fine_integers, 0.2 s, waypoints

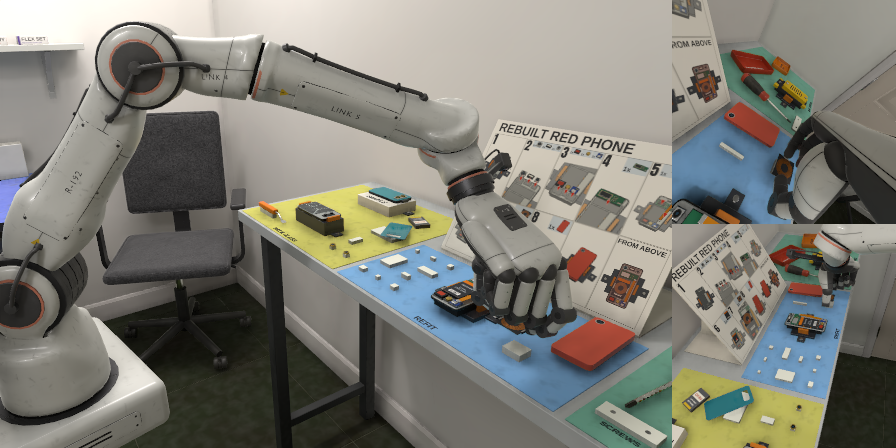R 535 -495 37, -1 1 -100, -17 -98 0, 19, tips 24 38 154, 24 94 157, 9 62 97, -14 58 86, -30 57 78. Camera -74 -772 433, 64 68 -35, 72 -69 -2
53455,-49509,3730,-31247,2745,102,1864,2391,3800,15417,2406,9409,15668,917,6181,9724,-1441,5785,8635,-3048,5726,7820

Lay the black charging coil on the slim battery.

55602,-45010,4423,-31246,2737,163,1555,2381,3965,15350,2427,9185,15517,916,6181,9795,-1467,5816,8588,-2991,5659,7840
